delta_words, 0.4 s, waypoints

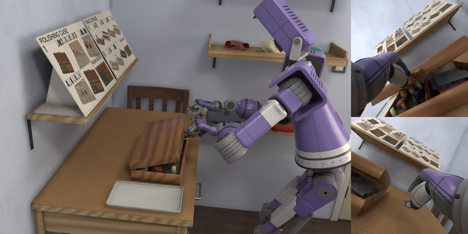R 115 712 1697, -72 69 -10, -69 -72 8, 15, tips 15 26 124, 15 68 125, 6 44 75, -10 40 66. L 93 690 1398, -72 69 8, 69 72 -7, 0, tips 17 -43 123, 17 -52 124, 6 -45 63, -10 -43 56. Base. Camera 826, 2 39 92, 100 -5 0

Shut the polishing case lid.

R up 1 tipaway 0 open 1t500500500i500500500m499500500r500500500 L right 11 down 31 near 1 tipleft 1t500489495i502512495m500500500r500501501
